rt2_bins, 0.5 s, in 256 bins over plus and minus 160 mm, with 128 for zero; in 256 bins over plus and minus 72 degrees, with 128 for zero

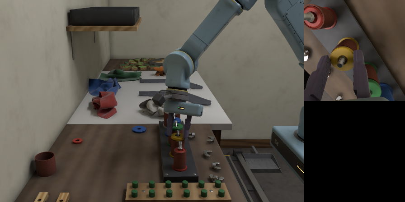R 571 125 90, 14 31 -94, 92 -39 0, 36. Base. Camera 635 910 444, -1 -95 -32, -100 1 0

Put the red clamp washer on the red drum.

0 128 128 130 128 128 128 73 128 128 128
